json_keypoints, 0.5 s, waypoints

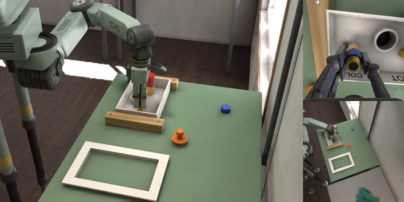R 543 54 66, 0 0 -100, 16 99 0, 29. Base. Camera 555 -1062 827, 2 82 -57, 100 -2 1
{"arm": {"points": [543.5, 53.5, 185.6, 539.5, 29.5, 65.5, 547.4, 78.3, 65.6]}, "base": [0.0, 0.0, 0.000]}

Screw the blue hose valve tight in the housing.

{"arm": {"points": [543.2, 53.5, 185.4, 533.5, 51.4, 65.3, 553.6, 55.9, 65.4]}, "base": [0.1, 0.0, 0.000]}
